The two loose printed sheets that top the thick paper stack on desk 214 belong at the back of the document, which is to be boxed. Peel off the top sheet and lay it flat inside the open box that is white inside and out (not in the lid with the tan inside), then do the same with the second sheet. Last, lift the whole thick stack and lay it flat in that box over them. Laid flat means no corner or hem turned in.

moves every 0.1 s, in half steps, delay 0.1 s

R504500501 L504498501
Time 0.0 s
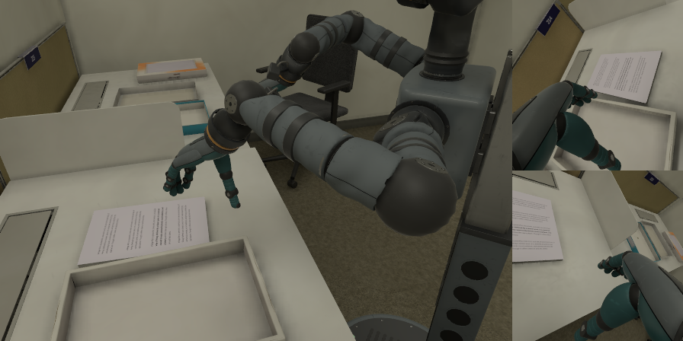C530 R502594466500600500415500552096t515488623i521606624m504606625r487607622l472604602e562545509 L477594395500600500585500448096t515512623i521394624m504394625r487393622l472396602e542556333

R504494501 L504494501
R502482501e499484498 L502482501e498484501
R502466501e499468498 L502466501e496470501
R504454499e499460498 L504454499e496464501
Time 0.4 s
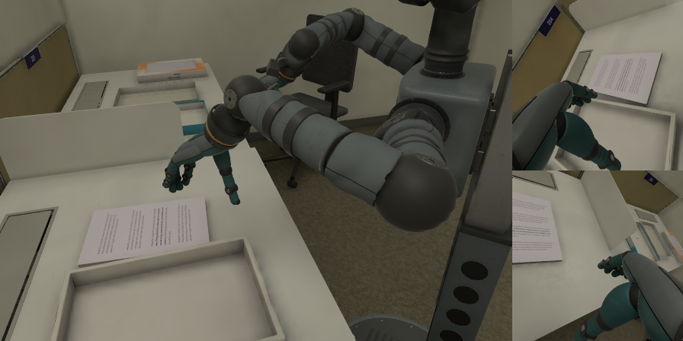C530 R502590466500600500415500553096t515488623i521606624m504606625r487607622l472604602e562541509 L477590395500600500585500448096t515512623i521394624m504394625r487393622l472396602e542553333

R504452499e499460498 L504452499e494464500
R502454501e499460498 L502454501e496462501
R502460501e499462498 L501460502e496462501
R504466501e498464499 L504464501e498464501
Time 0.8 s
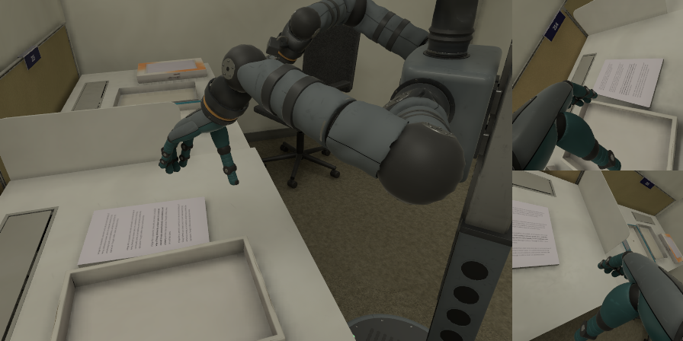C530 R502581466500600500415500553096t515488623i521606624m504606625r487607622l472604602e562534509 L477581395500600500585500448096t515512623i521394624m504394625r487393622l472396602e542546333

R504464501e498464499 L504462501e498464499
R504460501e498464499 L502460501e496464501
R504466501e496466499 L502466501e498462499
R502482501e496476499 L504482501e500470500
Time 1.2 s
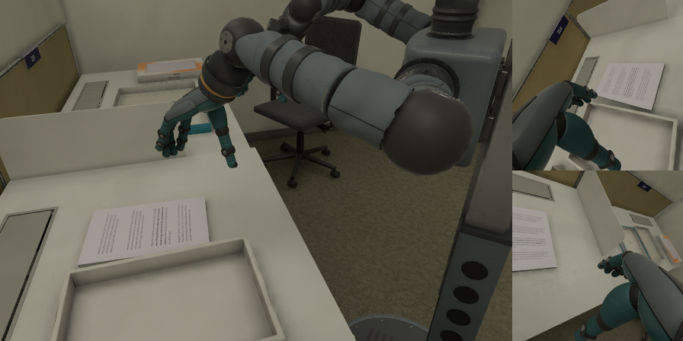C530 R502572466500600500415500552096t515488623i521606624m504606625r487607622l472604602e562526509 L477573395500600500585500448096t515512623i521394624m504394625r487393622l472396602e542538333

hold
hold
hold
hold
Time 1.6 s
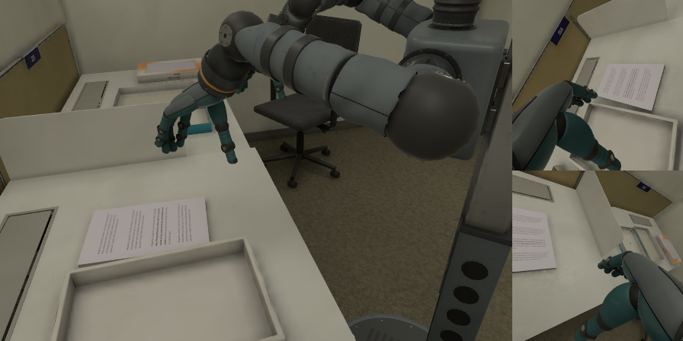C530 R502571466500600500415500552096t515488623i521606624m504606625r487607622l472604602e562523509 L477572395501600500585500448096t515512623i521394624m504394625r487393622l472396602e542534333

hold
Lm500502500
Li498500500m500519499r500511501l500502501
Li496500500m500544485r500542494l502524507
Li495500500m502554462r502563467l506554496
Lm502539457r503549448l507560468
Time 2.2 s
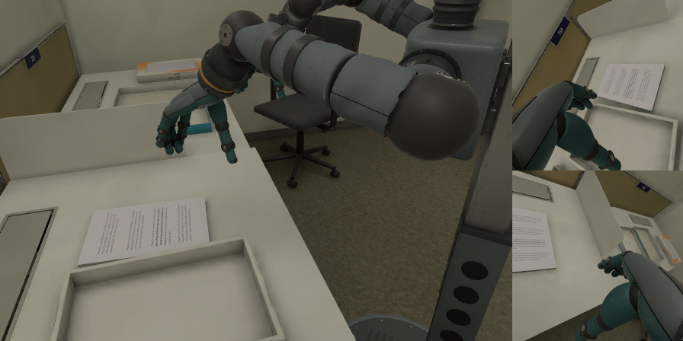C530 R502571466500600500415500552096t515488623i521606624m504606625r487607622l472604602e562523509 L477572395501600500585500448085t515512623i518395624m504430616r487425619l473413608e542534333

Li498500500m502516471l505536455
Ll501509466
Lm500501494l500499485
Li500501500m500500495r500499495
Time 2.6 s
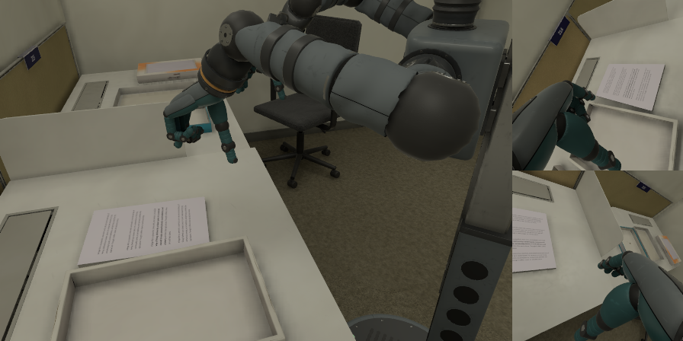C530 R502571466500600500415500552096t515488623i521606624m504606625r487607622l472604602e562523509 L477572395500600500585500448071t515512623i515395624m506457579r490461571l479462565e542534333

R523500521 L498512522500490500500t500495501i500504501l500500497
R552498552 L492534558498476499500i500505501
R565498573 L488548578498468499500t500492501i500509501
R565500573 L487550573501468502500t500493501e397618554
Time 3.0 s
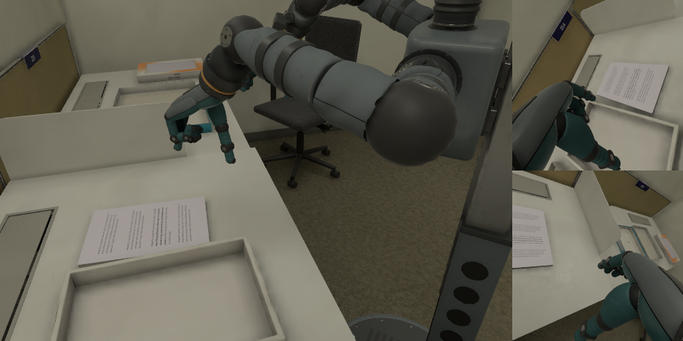C530 R507571471500600500415500552096t515488623i521606624m504606625r487607622l472604602e567523515 L476575400501600499589499455066t515508624i515399625m506457574r490460566l478461560e535537335

R564500566 L487550567501468502500t500494500i500506500e411620572
R568498567 L488554565499470502500t500496500i500505500
R569498572 L489560568499472502500t500493500i500505500
R570498576 L491564568499472502500t500495500i500506500
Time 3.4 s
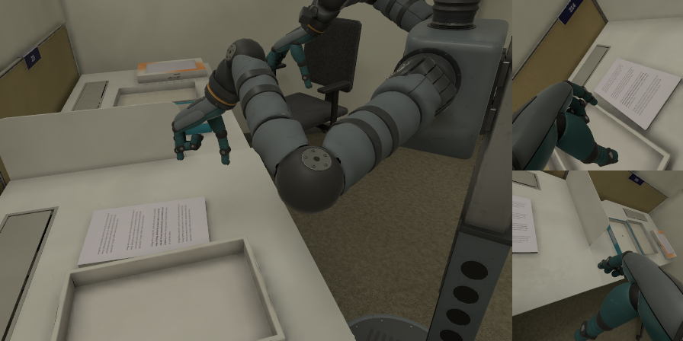C530 R521571487500600500415500552096t515488623i521606624m504606625r487607622l472604602e583525529 L472587416501600500598499478053t515500624i515408625m506457574r490460566l478461559e515561350

R572498577 L490568564499476502500t500492500i500505500
R572500577 L490570557499478502500t500496500i500505500
R570500574 L491574554500480500500t500493500i500505500
R569500572 L492578550500482500500t500497500i500505500
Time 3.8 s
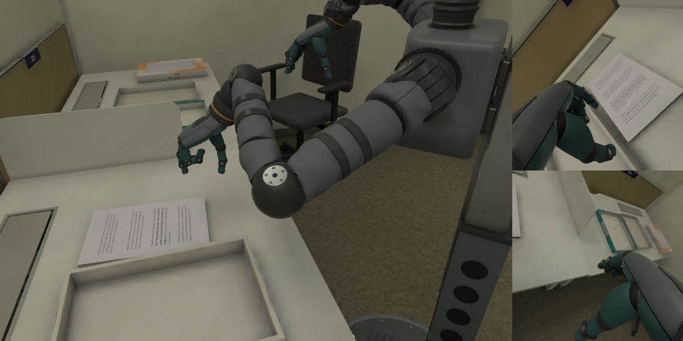C530 R538571506500600500415500552096t515488623i521606624m504606625r487607622l472604602e612533539 L469605432500600500600500500041t515492625i515416625m506457574r490460566l478461559e508578370

R568500574 L493582548499484502500t500497500i500505500
R570500574 L494586544499486502500t500497500i500505500
R570498574 L493590540501486502500t500497500i500505500
R568498574 L494592536502488501500t500497500e512532545
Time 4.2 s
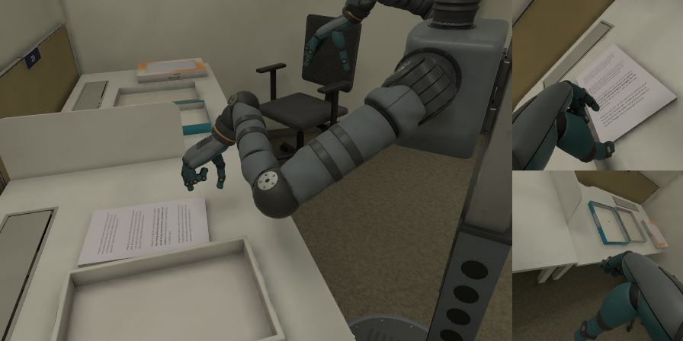C530 R551571521500600500415500552096t515488623i521606624m504606625r487607622l472604602e630541538 L467621441500600499599500510034t515488625i516421625m506457574r490460566l478461559e509585379

R558500560 L494580527500492500500t500496500
R530500532 L496542513t500496500
Lt500498500i500502500
Lt501489498i501513498m500500498r500500498l501499499
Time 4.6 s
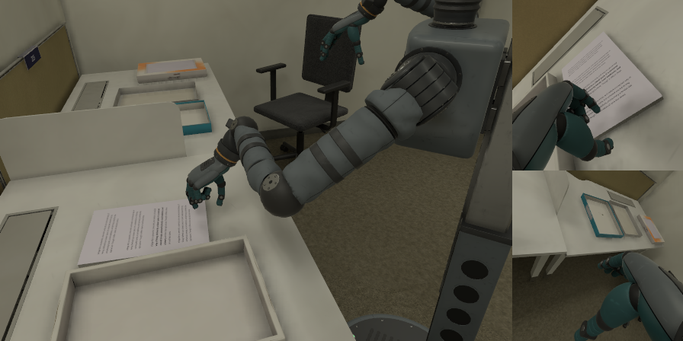C530 R562571534500600500415500552096t515488623i521606624m504606625r487607622l472604602e645547533 L466637447500600499599500517028t515484625i516424625m506457574r490460566l478461559e511591387

L501500496t500498500i500501500m501500500r499500500l501500500
Li499496500m500500501r500500501
Lr500500501l500500501
R503498497
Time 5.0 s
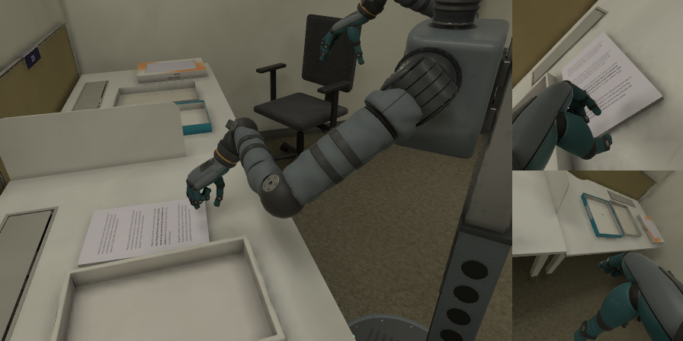C530 R562571534500600500415500552096t515488623i521606624m504606625r487607622l472604602e645547533 L466637447500600499599500517023t516480624i516428625m507457574r490460566l479461559e511591387

L501498496
R501498496
R501498496
hold
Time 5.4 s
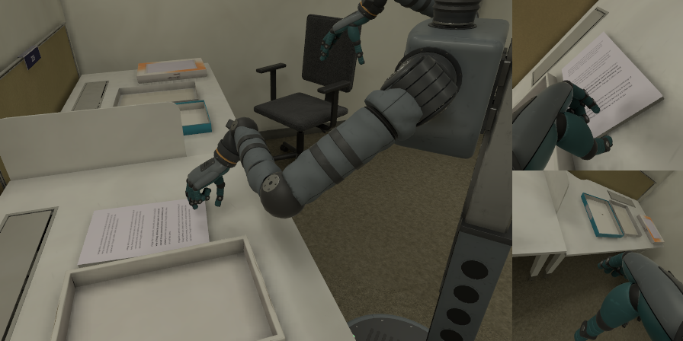C530 R562571534500600500415500553096t515488623i521606624m504606625r487607622l472604602e645547533 L466637447500600499599500517025t515481625i515425625m506457574r490460566l479461560e511591386

L502500499
L508520500500498500500
L516546502
L514548502502498501500
L504534499
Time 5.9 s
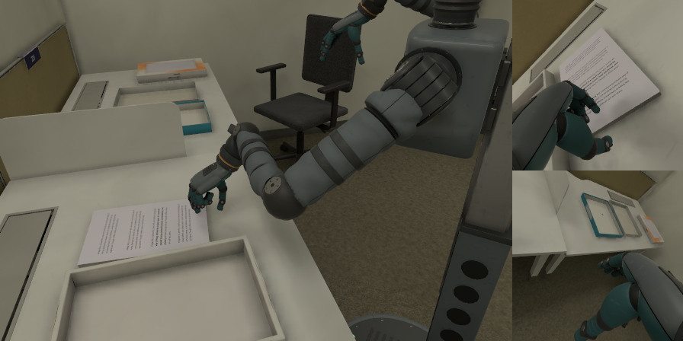C530 R562571534500600500415500552096t515488623i521606624m504606625r487607622l472604602e645547533 L467642448500600499598500518025t515481625i515425625m506457574r490460566l479461560e513593387

L501518498
hold
hold
L507504498i500500501
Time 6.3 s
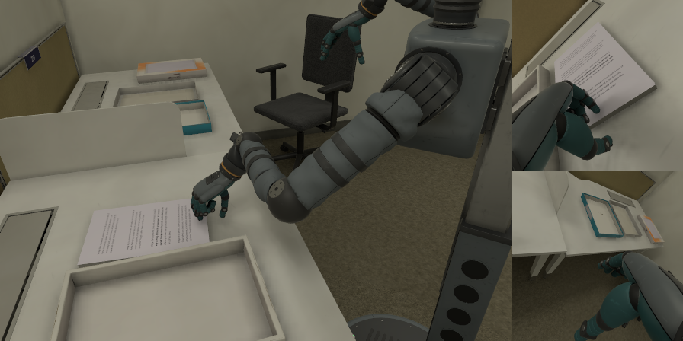C530 R563571534500600500415500552096t515488623i521606624m504606625r487607622l472604602e645547533 L468646448499600500598501518025t515481625i515425625m506457574r490460566l479461560e514595387

L513504499
L515504500
L513504499
L513504499i501504500
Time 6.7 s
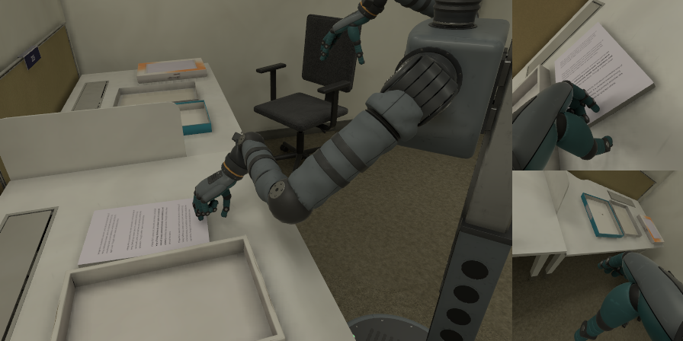C530 R562571534500600500415500552096t515488623i521606624m504606625r487607622l472604602e645547533 L469646448499600500598501518027t515481625i515421626m506457574r490460566l479461560e515595387

L513504499i501505500
L511500499i501506499
L509496498
L501494498i500505499
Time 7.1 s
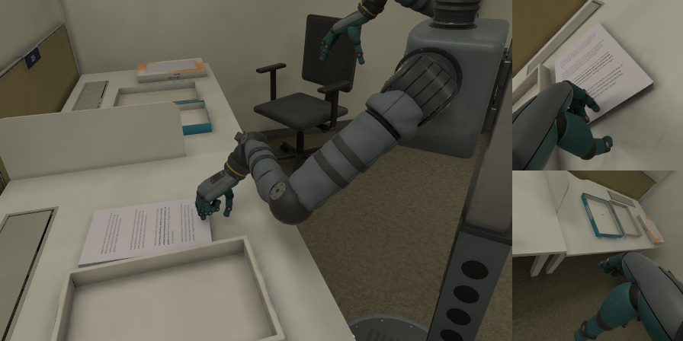C530 R562571534500600500415500552096t515488623i521606624m504606625r487607622l472604602e645547533 L471646448499600500598501518026t515481625i515425625m506457574r490460566l479461560e515595387

L491492495i500502500
L485496496i500499500
L483502495i500498500
L490506497
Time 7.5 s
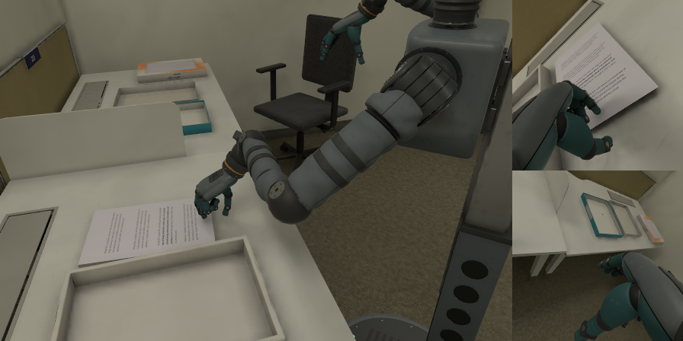C530 R562571534500600500415500552096t515488623i521606624m504606625r487607622l472604602e645547533 L469645448500600500598500518025t515481625i516427625m506457574r490460566l479461560e514595387

L499508498
L506506500
L511504499i500499501
L513504499
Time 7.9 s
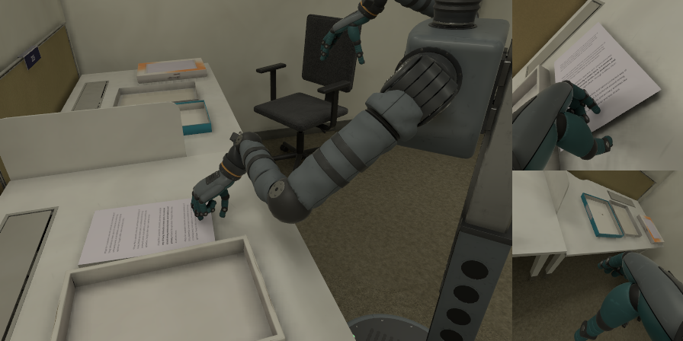C530 R562571533500600500415500552096t515488623i521606624m504606625r487607622l472604602e645547533 L468646448499600500598501518026t515481625i515425625m506457574r490460566l479461560e514595388

L513504499i500501500
L515504500
L515504500
L511498499i500504500
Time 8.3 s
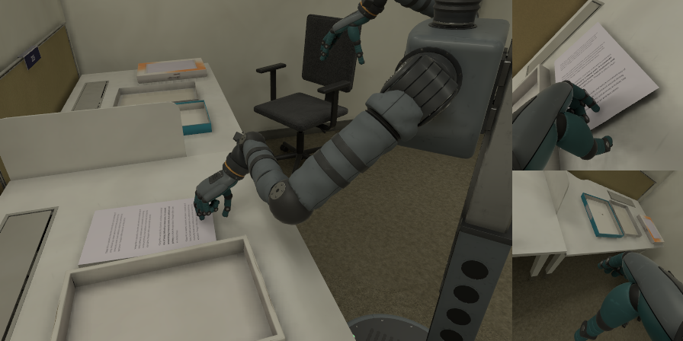C530 R562571534500600500415500553096t515488623i521606624m504606625r487607622l472604602e645547533 L470646448499600500598501518027t515481625i515422626m506457574r490460566l479461560e515595387

L505492497i500504500
L491492495i500504500
L481494494i500501500
L485502494i500499500
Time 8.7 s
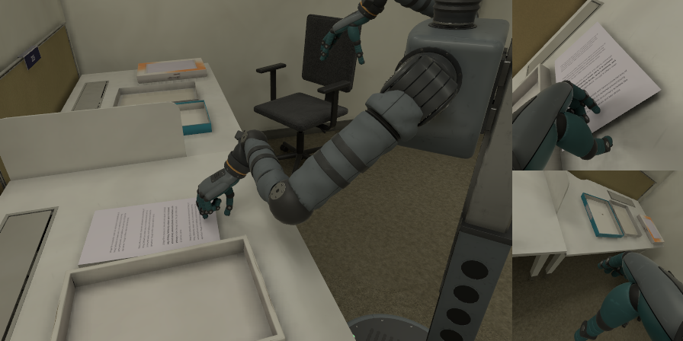C530 R562571534500600500415500552096t515488623i521606624m504606625r487607622l472604602e645547533 L470645448500600500598500518025t515481625i515426626m506457574r490460566l479461560e515595387

L493508496e495494503
L499510498
hold
L507504498
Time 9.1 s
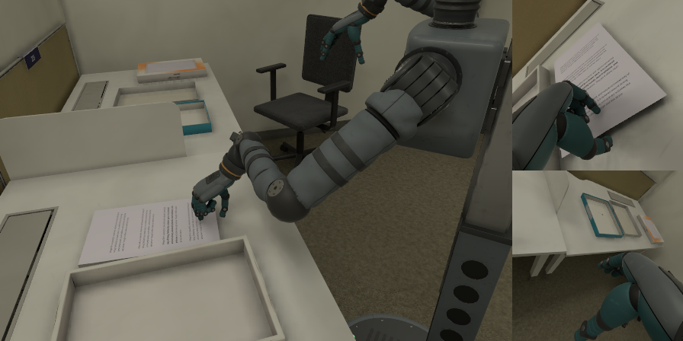C530 R562571534500600500415500552096t515488623i521606624m504606625r487607622l472604602e645547533 L468646448499600500598501518025t515481625i515426625m506457574r490460566l479461560e514594387

L511504499i500498500
L515504500
L516504501
L515504500
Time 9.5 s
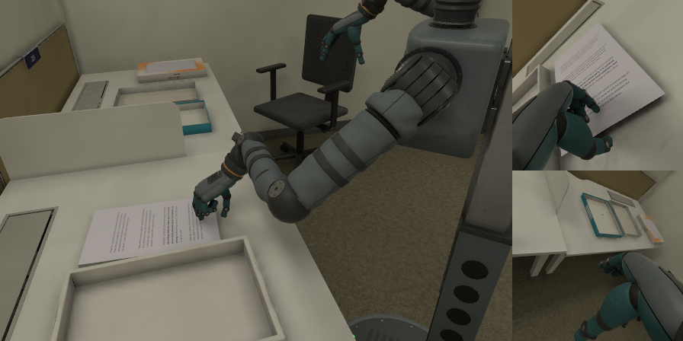C530 R562571534500600500415500553096t515488623i521606624m504606625r487607622l472604602e645547533 L469646448499600500598501518027t515481625i515423625m506457574r490460566l479461560e514595387

L511502499i500503500
L509496498
L510488501500500500500i500504500
L518476501498500508500
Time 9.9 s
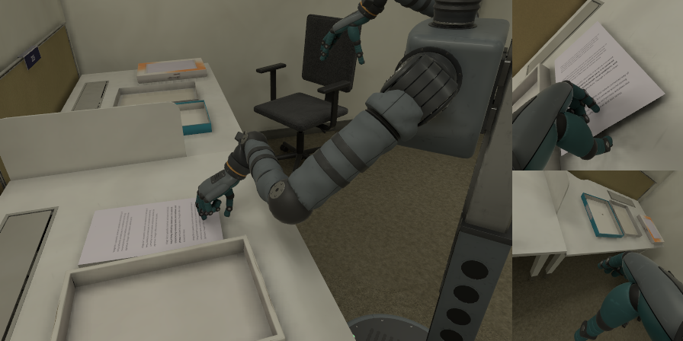C530 R562571534500600500415500552096t515488623i521606624m504606625r487607622l472604602e645547533 L471645448499600500598501518026t515481625i515424625m506457574r490460566l479461560e515595387

L528470504498500516500i500501500
L522482502499500512500
Li500499500
hold
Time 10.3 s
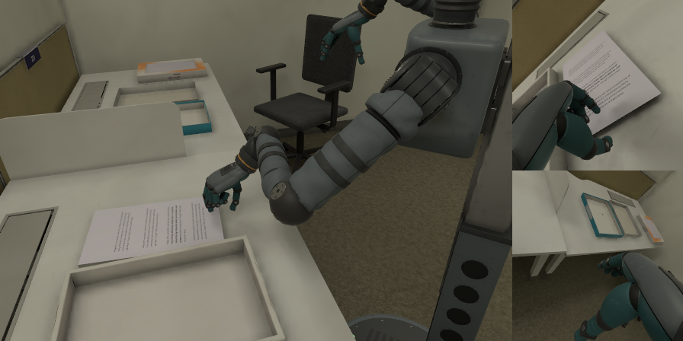C530 R563571534500600500415500552096t515488623i521606624m504606625r487607622l472604602e645547533 L475641449491600499598509518025t515481625i515426625m506457574r490460566l479461560e515596387

hold
hold
hold
L504500499498500516500t500497500i500503500
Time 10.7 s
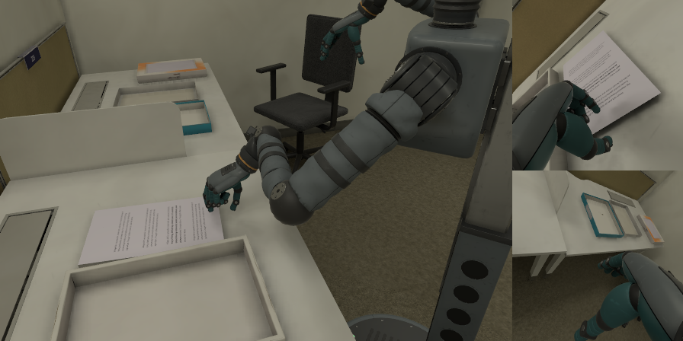C530 R562571534500600500415500552096t515488623i521606624m504606625r487607622l472604602e645547533 L475641449492600498598509518026t515481625i515425625m506457574r490460566l479461560e515596387

L508500500493498531500t500489498i501510498m500500498r500500498l500500498
L510502501492498535500t500497500i500503500m500500499r500500499l501500500
L508504500494500534500t501489498i501511498m500500498r500500498l500500499
L508504500495500532500t499503501i499498501m500500501r500500501l500500501
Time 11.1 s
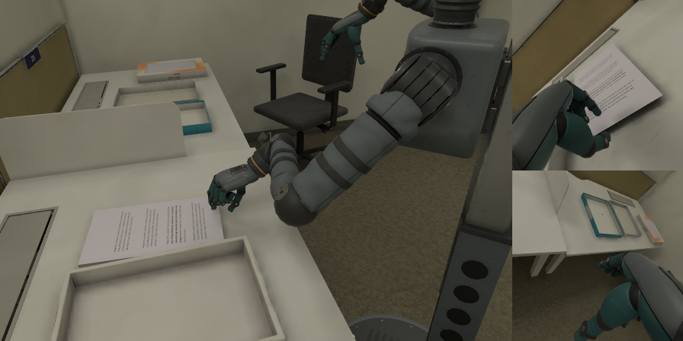C530 R562571534500600500415500552096t515488623i521606624m504606625r487607622l472604602e645547533 L476641450467594493593533518015t516474624i516432625m506457573r490460565l479461559e518599389

L507504498495498532500t500496499i500504499m500500501r500500501l500500499
L507506498494500529500t499504501i499496501m500500502l500500501
L506506500494500527500e505508518
L504506499497500526500
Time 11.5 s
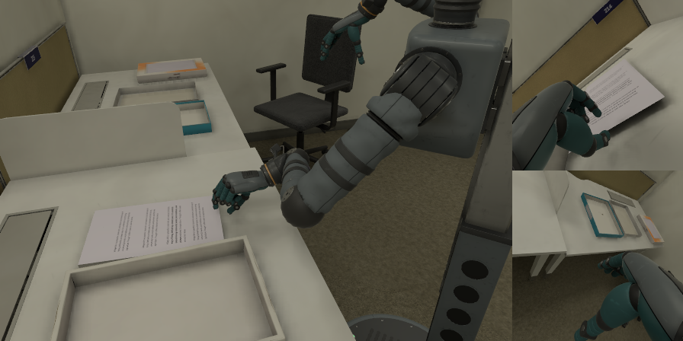C530 R562571534500600500415500552096t515488623i521606624m504606625r487607622l472604602e645547533 L476642450449586490584552516014t515474624i515432625m506457574r490460566l478461559e520601392

L502506499497500524500t500501500
L504508499495500524500i500501500
L504508499495500524500
L501512498496500522500
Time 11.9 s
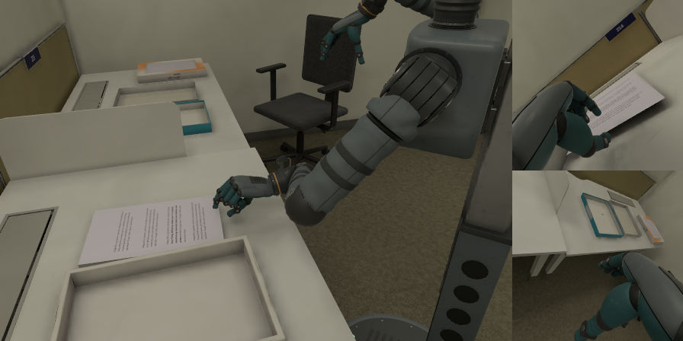C530 R562571534500600500415500552096t515488623i521606624m504606625r487607622l472604602e645547533 L476643450434574487572568514017t515475624i515431625m506457574r490460566l478461560e522603395

L493516496496500520500
L483514493498500514500
L476508491
L473502492499500502500
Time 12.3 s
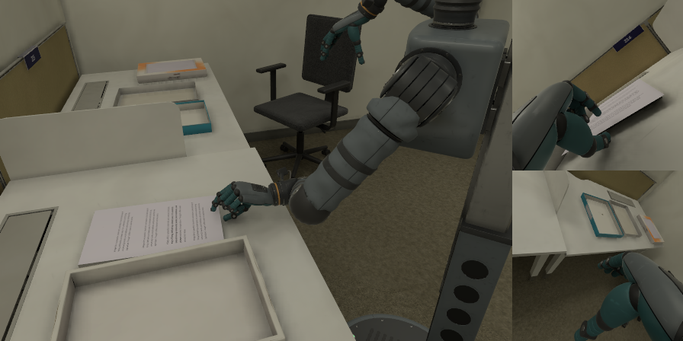C530 R562571534500600500415500553096t515488623i521606624m504606625r487607622l472604602e645547533 L474646449425564485563577513016t515475624i515431625m506457574r490460566l478461560e525605399

L477496493
L485484494
L493472496
L499470498
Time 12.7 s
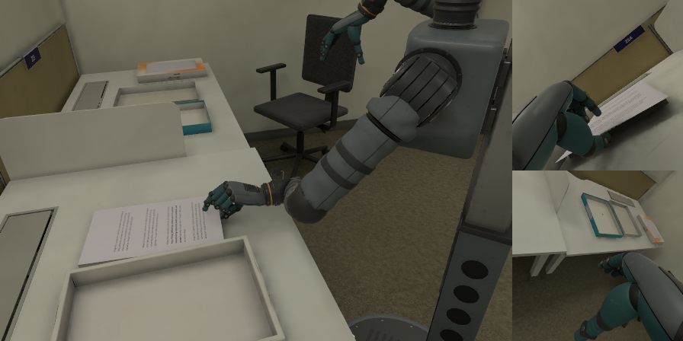C530 R562571534500600500415500552096t515488623i521606624m504606625r487607622l472604602e645547533 L469643448425564485563577512016t515475624i515431625m506457574r490460566l478461560e523603397

L501474498
L501484496
hold
hold
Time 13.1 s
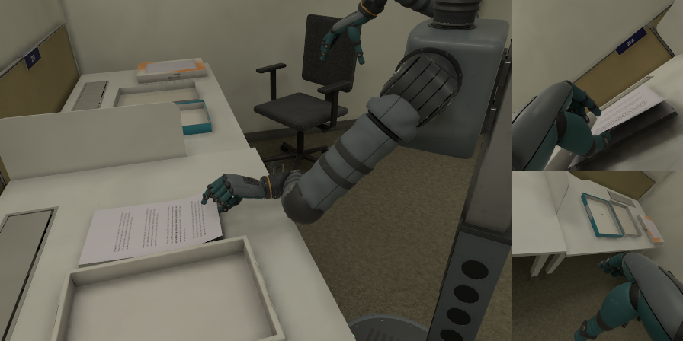C530 R562571534500600500415500552096t515488623i521606624m504606625r487607622l472604602e645547533 L469639448425564485563577512016t515475624i515431625m506457574r490460566l478461560e521602396

hold
L490500497i500501500
L481500494t500495499i500505499m500500499r500500499l501500499
L475498493t500498500i500502500m500499500r500500501l501500500
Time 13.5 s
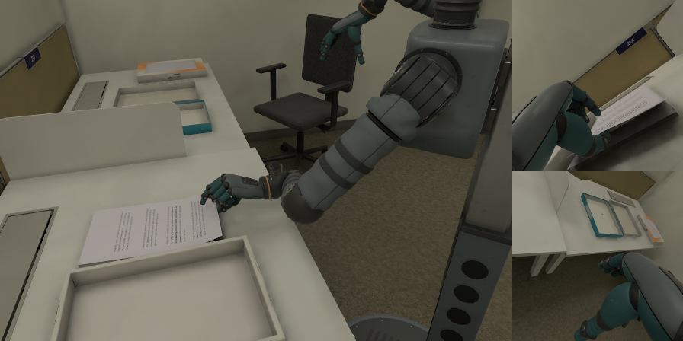C530 R562571534500600500415500553096t515488623i521606624m504606625r487607622l472604602e645547533 L468639448425564485563577512016t515475624i515431625m506457574r490460566l478461560e521602396

L477498493t500496500i500504500
L487498494i500503500r500500501
Lt500497500i500504500
L501498498t500499500r500500499
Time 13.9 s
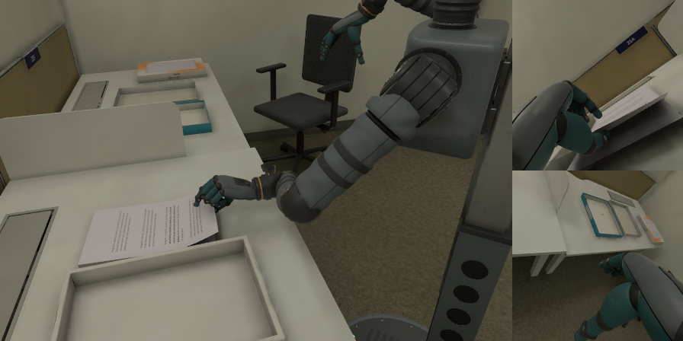C530 R562571534500600500415500552096t515488623i521606624m504606625r487607622l472604602e645547533 L464639447425564485563577512009t515470624i516437625m506456574r490460566l479461560e520601395

Lt500495499i500506499m500500498r500500498l500500498
Lt500497500i500504500m500501500r500500499l499500500
Lt500497500i500504500r500500501l500500501
Lt500498501i500503501m500500501r500500501l500500501
Lt500497500i501504500
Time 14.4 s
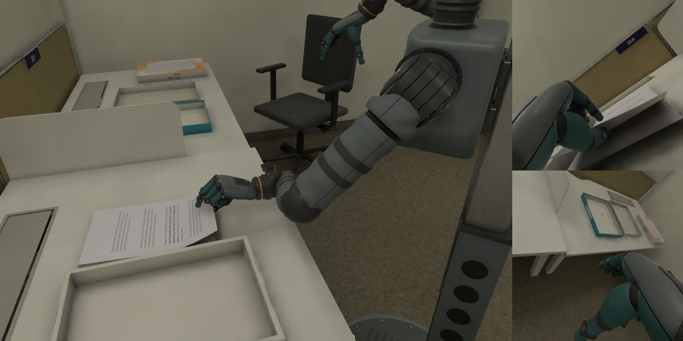C530 R562571534500600500415500552096t515488623i521606624m504606625r487607622l472604602e645547533 L464639447425564485563577512003t515467624i516441625m506457574r490460566l478461559e520601395

Lt500496500i501505500
Lt500496500i501506500
Lt500496500
L501496498t500496500i501505499
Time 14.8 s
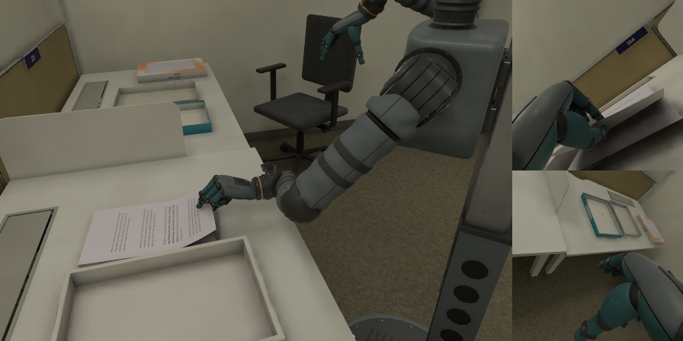C530 R562571534500600500415500552096t515488623i521606624m504606625r487607622l472604602e645547533 L464639447425564485563577512000t515462624i517447626m506456574r490460566l478461560e520601395

L501478498t500495500i501506498e488488499
L499460498t500494500
L499452496t500495499i500503499
L499450496t501493497i501508497m500500499r500500499l501500499
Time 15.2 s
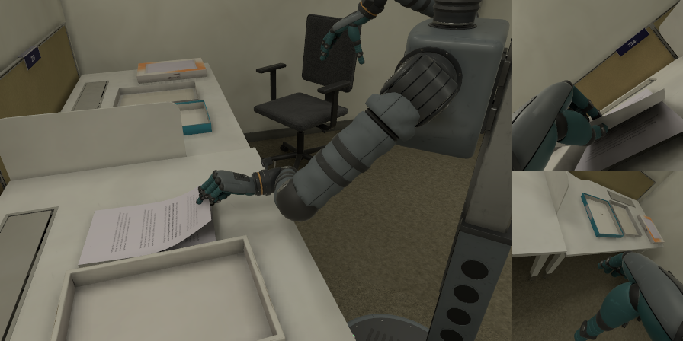C530 R562571534500600500415500552096t515488623i521606624m504606625r487607622l472604602e645547533 L464634447425564485563577512000t515462625i517447626m506456574r490460566l478461560e518599394

L499450498t501489496i502513496m500500497r500500497l501500497
L501454498t501486495i502515495
L501472498m500500497r500500497l501500497
Lm500500497r500500497
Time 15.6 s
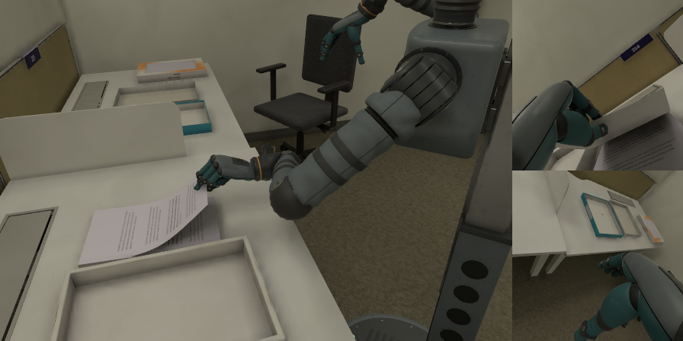C530 R562571534500600500415500552096t515488623i521606624m504606625r487607622l472604602e645547533 L463624447425564485563577512000t515463625i517449626m506456572r490460564l479461557e515596392

Lt501483495i502513495m500500497r500500497l500500498
Lm500500497r500500497l500500498
Lt502482495m500500497r500500497l500500498
L501498496i503514494m500500497l500499498
